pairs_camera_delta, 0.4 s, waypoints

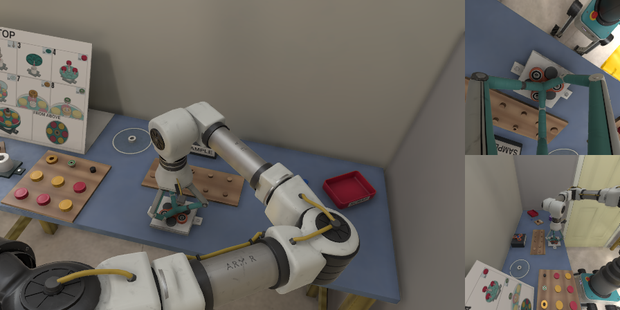R -147 159 922, -8 71 70, -97 -21 9, 0, tips 0 -4 165, 4 2 165, -4 2 166. Base. Camera 1573, 8 -71 -70

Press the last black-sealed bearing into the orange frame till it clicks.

position x=+5 y=-19 z=+14 rotation rx=-0.1 ry=+0.2 rz=-0.1 grip=+27 thumb thumb_x=+0 thumb_y=+19 thumb_z=-14 index index_x=-24 index_y=-14 index_z=-17 middle middle_x=+24 middle_y=-14 middle_z=-18 | base forward=+0 left=+0 turn_left=+0.0
